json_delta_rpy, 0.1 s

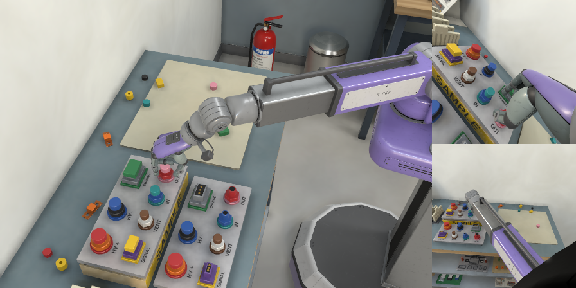R 638 527 160, 8 4 -100, 91 40 9, 18, tips 15 22 122, 15 73 123, 7 36 86, -8 31 78, -18 32 70. Base. Camera 230 1204 1086, 25 -64 -72, -93 -38 1

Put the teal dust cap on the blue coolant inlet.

{"arm": {"position": {"x": 18.2, "y": -23.3, "z": -1.2}}}
